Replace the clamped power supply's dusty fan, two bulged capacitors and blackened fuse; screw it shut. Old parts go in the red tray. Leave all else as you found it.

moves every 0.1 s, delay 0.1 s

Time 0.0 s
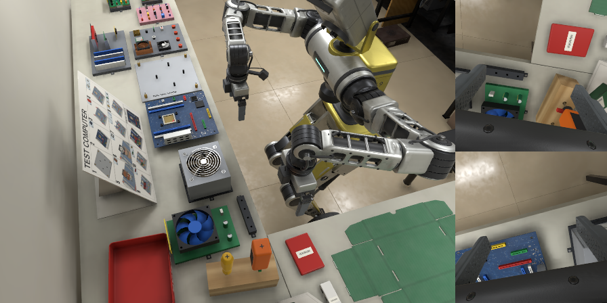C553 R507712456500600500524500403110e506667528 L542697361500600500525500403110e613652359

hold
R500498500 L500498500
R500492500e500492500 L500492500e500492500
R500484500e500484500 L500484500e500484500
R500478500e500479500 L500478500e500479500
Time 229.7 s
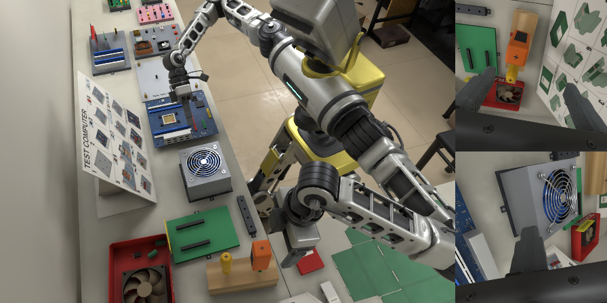C553 R468716437525571434525429434000e490659533 L529669315483599497520500402088e602644303

B500500568
L501500500 B500500571
B500500570
B500500565
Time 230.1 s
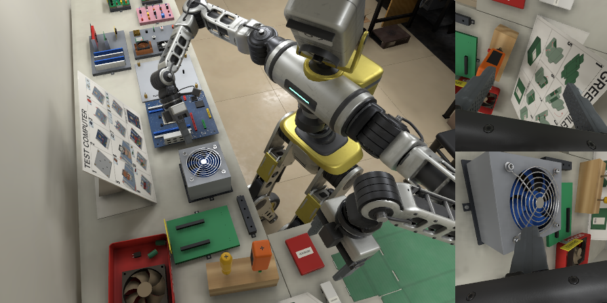C553 R468716416538571440537429440000e470659515 L552669309484599493539500408088e627645312

B500500555
L499500500 B500500543
B500500529
L499500500 B500500514
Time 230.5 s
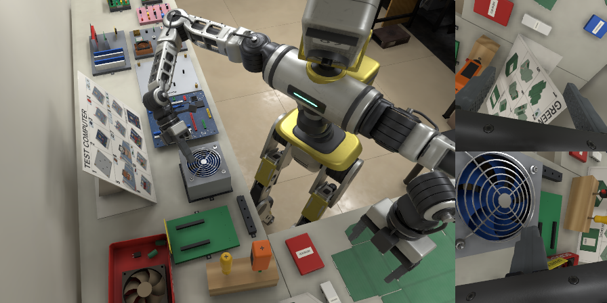C553 R472716399547571447547429447000e457659497 L573669308485599491554500416088e646645323

R499500501 L498500500
hold
hold
hold
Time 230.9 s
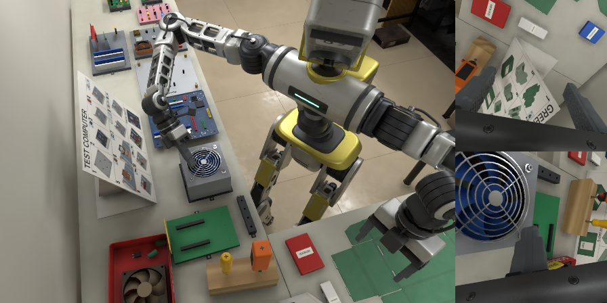C553 R473716397549571449548429448000e456659495 L576669308486599490556500417088e648644325

R507494488503503502540
R514487476506506504540
R520482466509507505540
R523479461511509506529
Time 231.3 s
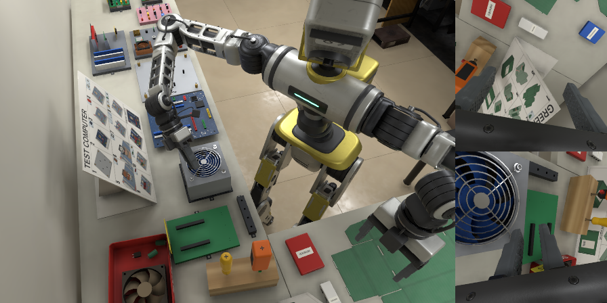C553 R476713392544574450548433443037e454660491 L576669308486599490556500417088e648644325

R524478459511510506500
R525477460511510506500e483486435
R525478460511511506500e490480430
R524478460511511506500e498476428
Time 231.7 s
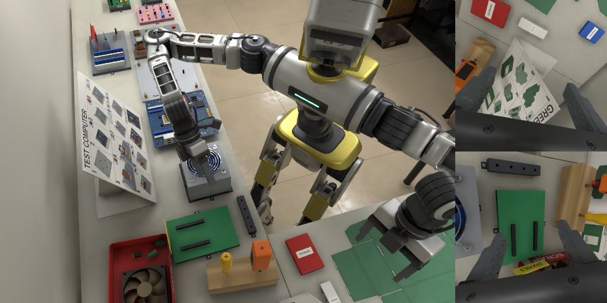C553 R486704375531585458545448428066e446657466 L576669308486599490556500417088e648644325

R525478459511510505500
R525479459511510505500
R526480459511510506500
R527482459511510506500
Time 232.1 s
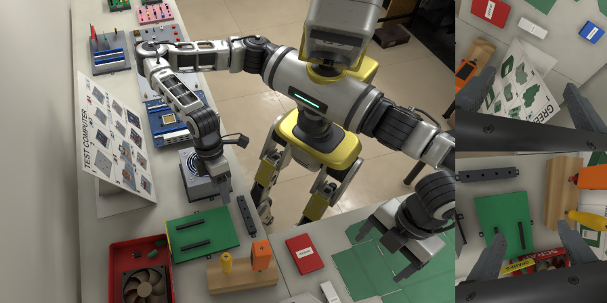C553 R497694358517594469537465414066e448646435 L576669308486599490556500417088e648644325

R527485458511509505500
R527488458511509504500
R528492457511510504500
R529496458511510503500
